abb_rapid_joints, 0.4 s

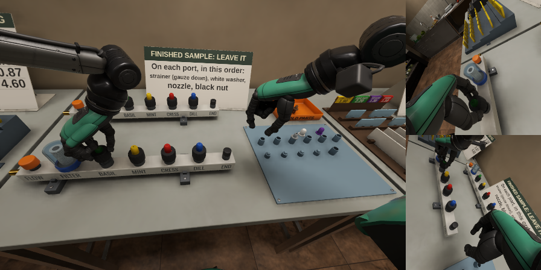R joints 69 104 -42 138 107 -60 4, 368 -259 172, 0 0 -100, 82 57 0, 13, tips 15 27 124, 15 66 126, 7 43 74, -10 40 66, -22 39 59. L joints 130 17 -122 97 108 -102 162, 463 117 101, 1 -1 -100, 10 -100 1, 29, tips 17 -25 124, 24 -70 125, 5 -68 125, -10 -43 56, -22 -42 51. Torso joints 221. Base. Head -19 36. Camera 149 -28 408, 67 -26 -69, -32 -95 5
T_ROB_R: MoveAbsJ [68.8,104.3,-41.8,138.0,107.1,-60.3,3.5], vmax, fine, tool0;
T_ROB_R: g_MoveTo 12.8;
T_ROB_R: Set_thumb [15.2,27.0,124.3];
T_ROB_R: Set_index [14.9,66.2,125.7];
T_ROB_R: Set_middle [6.7,43.4,73.7];
T_ROB_R: Set_ring [-10.1,40.1,65.8];
T_ROB_R: Set_little [-21.8,39.3,59.4];
T_ROB_L: MoveAbsJ [130.3,17.4,-121.8,97.3,107.9,-102.3,162.2], vmax, fine, tool0;
T_ROB_L: g_MoveTo 28.9;
T_ROB_L: Set_thumb [16.8,-25.2,124.0];
T_ROB_L: Set_index [24.0,-70.0,125.2];
T_ROB_L: Set_middle [5.5,-68.3,124.7];
T_ROB_L: Set_ring [-10.0,-43.0,55.9];
T_ROB_L: Set_little [-21.9,-41.8,50.9];
Set_torso [220.5];
Set_base [0.0,0.0,0.0];
Set_head [-18.9,35.5];

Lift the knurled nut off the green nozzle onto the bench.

T_ROB_R: MoveAbsJ [68.8,104.4,-41.8,138.1,107.1,-60.3,3.5], vmax, fine, tool0;
T_ROB_R: g_MoveTo 13.3;
T_ROB_R: Set_thumb [15.1,27.0,124.3];
T_ROB_R: Set_index [14.9,65.7,125.7];
T_ROB_R: Set_middle [6.6,43.5,73.9];
T_ROB_R: Set_ring [-10.2,40.4,65.8];
T_ROB_R: Set_little [-21.6,39.5,59.2];
T_ROB_L: MoveAbsJ [131.8,17.9,-120.6,97.2,108.8,-104.1,161.2], vmax, fine, tool0;
T_ROB_L: g_MoveTo 14.4;
T_ROB_L: Set_thumb [17.3,-45.0,118.0];
T_ROB_L: Set_index [21.9,-58.1,122.0];
T_ROB_L: Set_middle [6.4,-60.0,121.5];
T_ROB_L: Set_ring [-10.2,-43.3,55.7];
T_ROB_L: Set_little [-21.5,-41.8,50.9];
